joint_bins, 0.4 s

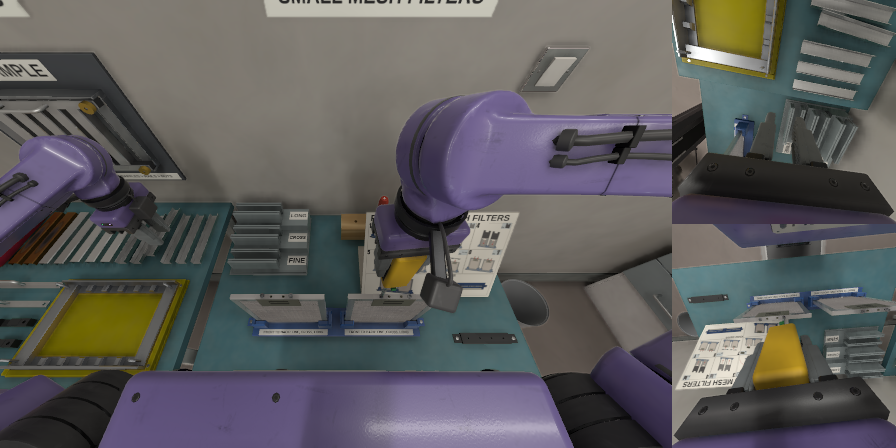R joints 147 43 76 133 -11 -102 107, 271 -96 1130, 1 0 -100, -10 99 0, 46. L joints 127 91 63 117 -43 -124 -20, 401 415 1011, 0 0 -100, 100 0 0, 26. Torso joints 745. Base. Head 0 55. Camera 122 0 1451, 57 0 -82, 0 -100 0

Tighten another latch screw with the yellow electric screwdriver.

132 125 130 123 136 124 129 98 128 129 128 128 128 128 128 70 128 128 128 128 128 128
